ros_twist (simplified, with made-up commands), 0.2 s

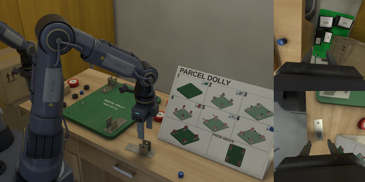R 352 -379 854, 0 0 -100, 99 16 0, 56. L 422 340 752, 0 0 -100, -7 100 0, 46. Base. Camera -411 -912 1550, 70 52 -50, 59 -81 -2

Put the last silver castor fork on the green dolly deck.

right_twist: {linear: {x: 0.000, y: 0.002, z: -0.084}, angular: {x: 0.00, y: 0.00, z: 0.00}}
right_gripper: {position: 0.056}
left_twist: {linear: {x: 0.001, y: 0.001, z: -0.084}, angular: {x: 0.00, y: 0.00, z: 0.00}}
left_gripper: {position: 0.046}
cmd_vel: {linear: {x: 0.000, y: 0.000}, angular: {z: 0.00}}
